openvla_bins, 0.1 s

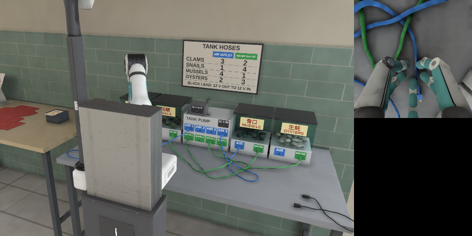R -252 156 1722, 0 91 41, 89 -19 42, 34, tips 0 -25 146, 24 -8 147, 14 20 147, -14 20 147, -22 -7 146. Base. Camera 751, 2 -94 -34

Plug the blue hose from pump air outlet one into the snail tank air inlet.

130 124 128 127 129 128 87 128 125 128 130 128 128 129 130 128 127 130 128 125 127 128 128 128 128
